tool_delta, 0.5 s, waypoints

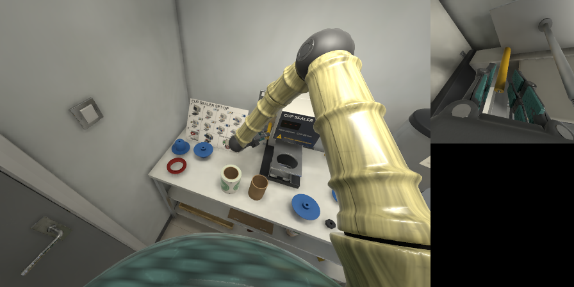R 281 633 690, 75 29 60, 47 -87 -17, 36. Base. Camera 847, 0 72 70, 100 0 0

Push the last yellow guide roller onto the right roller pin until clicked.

R452523433511493527500 B500500500
